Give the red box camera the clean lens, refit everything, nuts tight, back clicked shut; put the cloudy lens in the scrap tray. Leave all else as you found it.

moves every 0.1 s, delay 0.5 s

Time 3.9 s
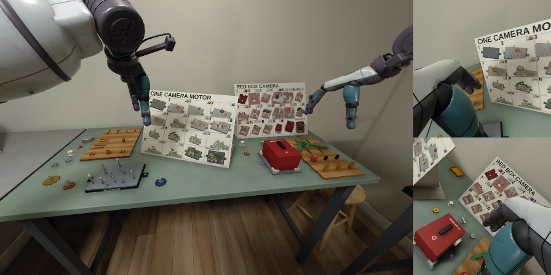C530 R605550377500600500455500589119t521486652i530630654m506630655e662490250 L448543366500600500545500410119t522514652i530370654m506370654e376517268 E474530

hold
E490503
E465512
E432523
E402532
E386537
E388537
E409530
E443519
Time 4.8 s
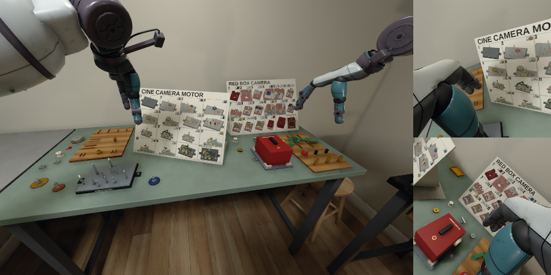C532 R593550385500600500448500586119t521486652i530630654m506630655e660489263 L438543362500600500552500414119t522514652i530370654m506370654e373517259 E469531

hold
hold
hold
hold
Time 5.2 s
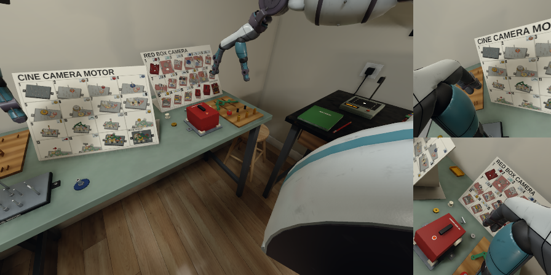C540 R512546412500600500415500553119t521486652i530630654m506630655e627486333 L384539321500600500585500447119t522514652i530370654m506370654e373514200 E442540

hold
hold
hold
Ri498500500m500492500
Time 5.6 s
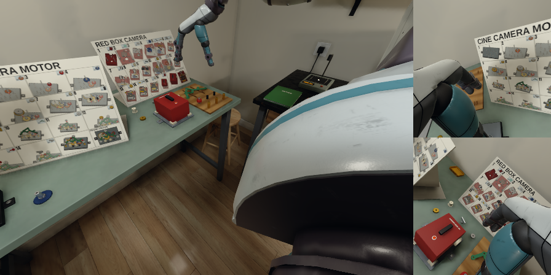C543 R485545413500600500409500541119t521486652i530630654m506630655e611485351 L372539304500600500591500459119t522514652i530370654m506370654e378513183 E434543

Ri496500500m500468494
Ri493500499m501438471
Ri493500499m502436445
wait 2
Rm501497491
Rm501499493
hold
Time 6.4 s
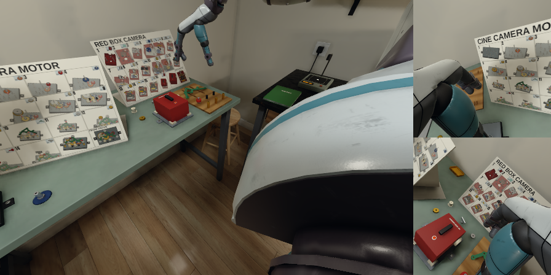C543 R485545413500600500409500541106t521486652i526629653m506596647e610485351 L372539304500600500591500459119t522514652i530370654m506370654e378513183 E434543

Li499500500m500505500
Li497500500m500529496
Li494500500m501561476
Li493500499m502564452
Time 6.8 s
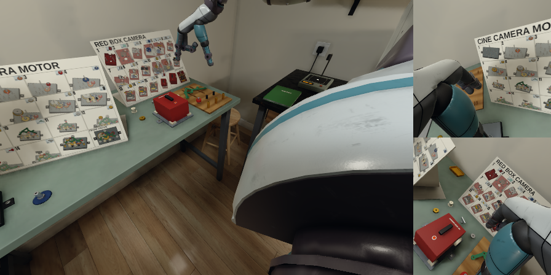C543 R485545413500600500409500541086t521486652i521629653m508555599e610485351 L372538304500600500591500459119t522514652i530370654m506370654e378513183 E434543

Lm502543448
Lm502517466
Lm501505488
Lm500502493
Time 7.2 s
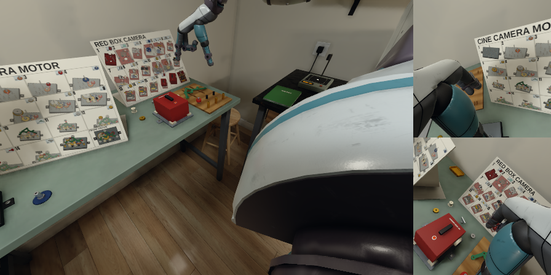C543 R485545413500600500409500541086t521486652i521629653m509555593e610485351 L372539304500600500591500459119t522514652i529370654m506379654e378513183 E434543

hold
L500500498500502500500t500498501i500498500
L501501494500505500500
L502502488500509500500
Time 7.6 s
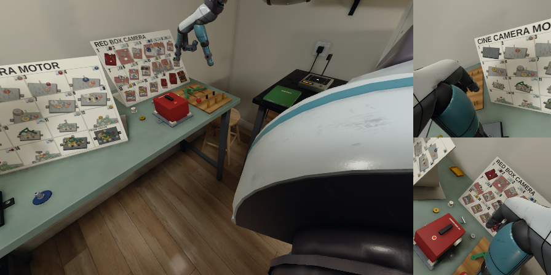C543 R485545413500600500409500541086t521486652i521629653m509555593e610485351 L372538304500600500591500459084t522514652i522374654m508444600e378513183 E434543

L503503482500514500500
L503503478501517500500
L503504478501518500500
L503505478500519500500e500511467
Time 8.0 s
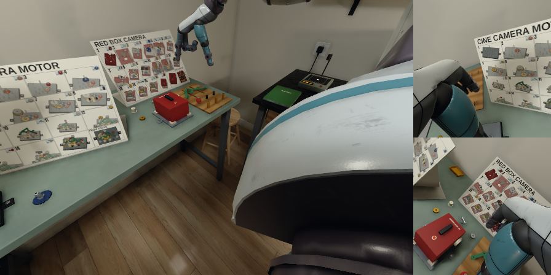C543 R485545413500600500409500541086t521486652i521629653m509555593e610485351 L372539304500600500591500458083t522514652i522374654m508445594e378513182 E434543

L503504478500519500500
L503504477500518499500
L503504477500518499500
L503504478500519499500
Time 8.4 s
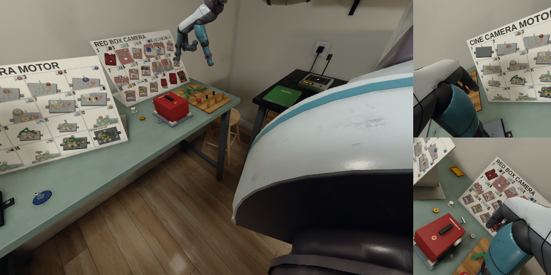C543 R485545413500600500409500541086t521486652i521629653m509555593e611485351 L373540297499600500581500442082t522512652i522373653m508446594e377517171 E434543

L503505478500519499500
L503504478501518499500
L503504478501518499500e505512475
L503504477500519500500e506508476
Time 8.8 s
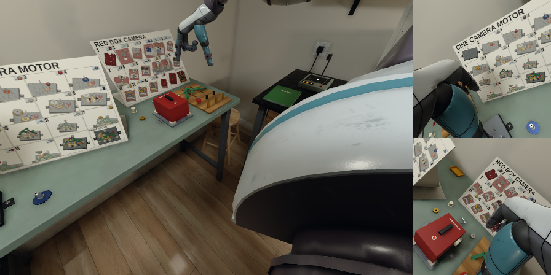C543 R485545413500600500409500541086t521486652i521629653m509555593e610485351 L375542287499600500562501421082t522512652i522373653m508446594e377522157 E434543

L503504477500519500500
L503504478500518499500
L503506479499517498500
L502503482500516499500
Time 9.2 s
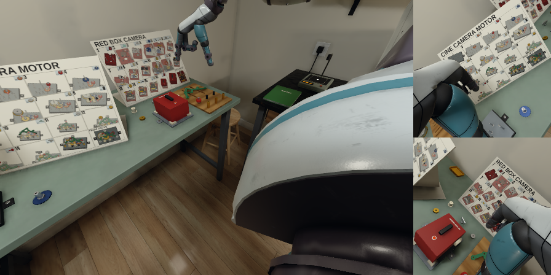C543 R485545413500600500409500541086t521486652i521629653m509555593e611485351 L376543278499600501537501407082t522512652i522373653m508446594e379529145 E434543

L502503486500513499500
L501502490499508499500
hold
hold
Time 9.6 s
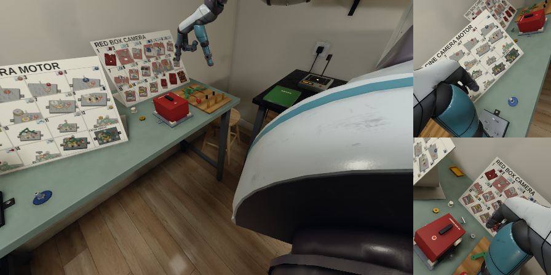C543 R485545413500600500409500541086t521486652i521629653m509555593e610485351 L378545268499600502510502401082t522512652i522373653m508446594e382534136 E434543

L500500501500500500500
L500500500
hold
B500498498
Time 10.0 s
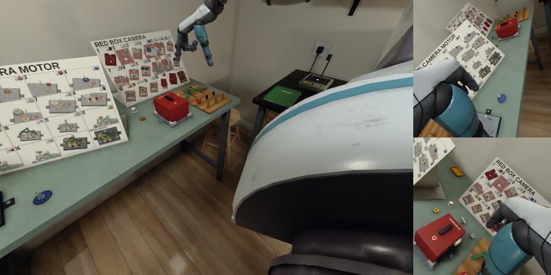C543 R485545413500600500409500541086t521486652i521629653m509555593e610485351 L379546261500600502491502400082t522512652i522373653m508446594e383537132 E434543

B499493495
B499488492
B499484490
B499481487
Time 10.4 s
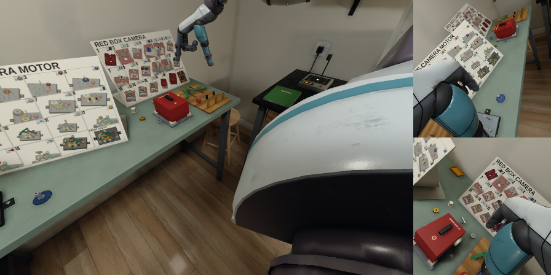C543 R485545413500600500409500541086t521486652i521629653m509555593e610485351 L379546261500600502490502400082t522512652i522373653m508446594e383537132 E434543

B498477484
B497474481
B497471479
B497468478
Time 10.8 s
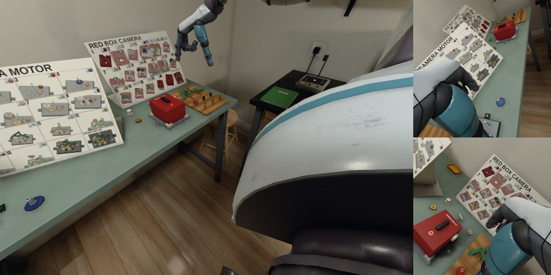C543 R485545413500600501409500541086t521486652i521629653m509555593e610485351 L379546261500600503490503400082t522512652i522373653m508446594e383537131 E434543

B497466477
B497464475
B497463474
B496463474
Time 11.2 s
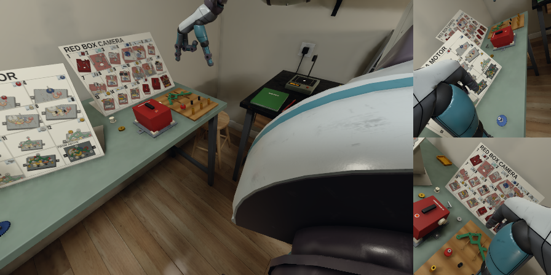C543 R485545413500600501409500541086t521486652i521629653m509555593e609485351 L379547261500600502490502400082t522512652i522373653m508446594e383537129 E434543

B496463474
B496463474
B497463475
B497465476
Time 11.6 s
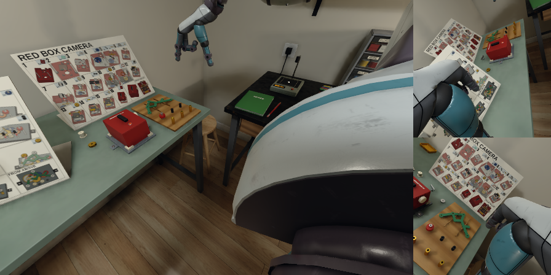C543 R485545413500600500409500541086t521486652i521629653m509555593e608485350 L379547261500600502490502400082t522512652i522373653m508446594e383537128 E434543

B497467477
B497470479
B498473481
B498476483
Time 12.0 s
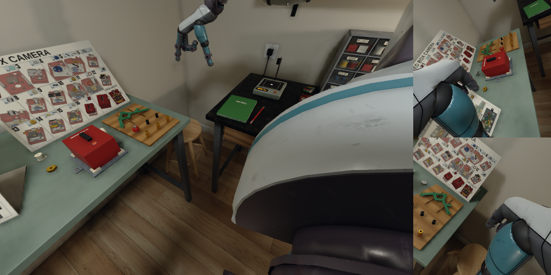C543 R485545413500600500409500541086t521486652i521629653m509555593e608485350 L379546261500600502490502400082t522512652i522373653m508446594e383537128 E434543

B498479485
B498483488
B499487491
B500492494
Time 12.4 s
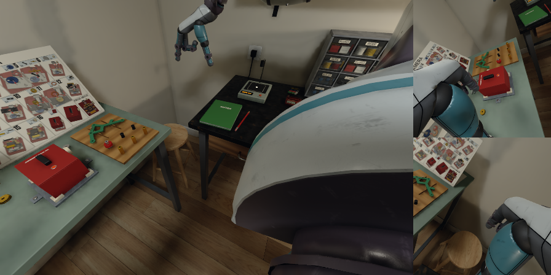C543 R485546413500600500409500541086t521486652i521629653m509555593e609485350 L379546261500600502490502400082t522512652i522373653m508446594e383537129 E434543

B500496497
hold
hold
hold
